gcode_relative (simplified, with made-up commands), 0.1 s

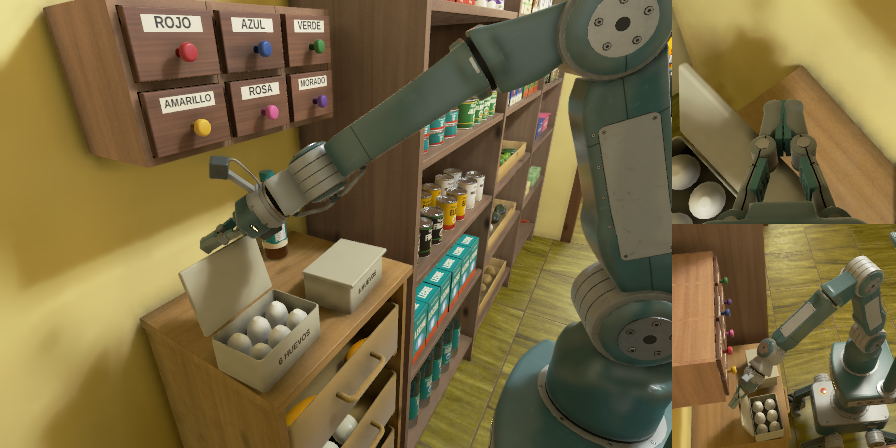R 537 295 167, 64 58 -51, 76 -59 29, 0. Camera 61 567 429, 58 -70 -42, -78 -62 -4

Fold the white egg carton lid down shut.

G91 G1 X-7.8 Y-1.5 Z0.5 A0.6 B0.5 C0.0 S0.1
